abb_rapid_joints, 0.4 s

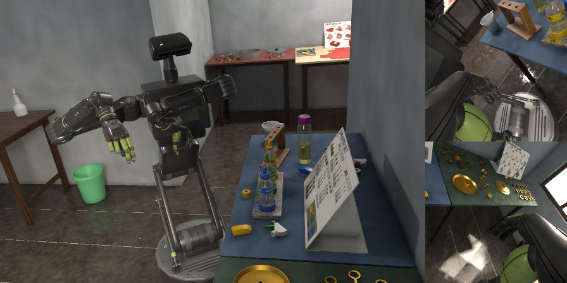R joints 83 72 -53 120 79 -83 34, 450 -290 1117, 10 2 -99, 97 22 11, 72, tips 15 3 125, 24 90 125, 6 90 125, -10 40 66, -22 40 60. L joints 108 -11 -98 81 131 -113 -143, 313 -59 1026, 0 1 -100, 58 -81 0, 51, tips 15 -14 124, 24 -80 125, 6 -80 125, -10 -40 66, -22 -39 59. Torso joints 404. Base. Camera 1625 -309 1642, -88 25 -41, 33 94 -11
T_ROB_R: MoveAbsJ [83.4,71.7,-52.6,120.2,79.0,-82.6,33.9], vmax, fine, tool0;
T_ROB_R: g_MoveTo 72.1;
T_ROB_R: Set_thumb [14.8,3.1,124.6];
T_ROB_R: Set_index [24.0,90.1,125.3];
T_ROB_R: Set_middle [6.1,90.3,125.3];
T_ROB_R: Set_ring [-9.8,40.0,65.7];
T_ROB_R: Set_little [-21.8,39.6,59.5];
T_ROB_L: MoveAbsJ [108.3,-10.7,-98.2,80.5,131.0,-112.6,-143.1], vmax, fine, tool0;
T_ROB_L: g_MoveTo 50.8;
T_ROB_L: Set_thumb [15.2,-13.9,124.3];
T_ROB_L: Set_index [23.9,-79.5,125.0];
T_ROB_L: Set_middle [6.2,-79.9,125.0];
T_ROB_L: Set_ring [-9.5,-39.9,66.1];
T_ROB_L: Set_little [-21.6,-38.7,59.2];
Set_torso [404.3];
Set_base [0.0,0.0,0.0];

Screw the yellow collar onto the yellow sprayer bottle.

T_ROB_R: MoveAbsJ [83.4,71.8,-52.5,120.2,79.1,-82.6,33.9], vmax, fine, tool0;
T_ROB_R: g_MoveTo 72.3;
T_ROB_R: Set_thumb [14.6,3.2,124.7];
T_ROB_R: Set_middle [6.1,90.9,125.3];
T_ROB_R: Set_ring [-9.8,39.9,65.7];
T_ROB_R: Set_little [-21.6,39.6,59.6];
T_ROB_L: MoveAbsJ [101.6,4.5,-103.0,85.7,126.3,-107.4,-138.6], vmax, fine, tool0;
T_ROB_L: g_MoveTo 51.8;
T_ROB_L: Set_thumb [15.3,-13.4,124.3];
T_ROB_L: Set_index [24.1,-80.1,124.8];
T_ROB_L: Set_middle [6.4,-79.9,124.9];
T_ROB_L: Set_ring [-9.5,-39.8,66.1];
T_ROB_L: Set_little [-21.3,-38.8,58.7];
Set_base [0.1,0.0,0.0];
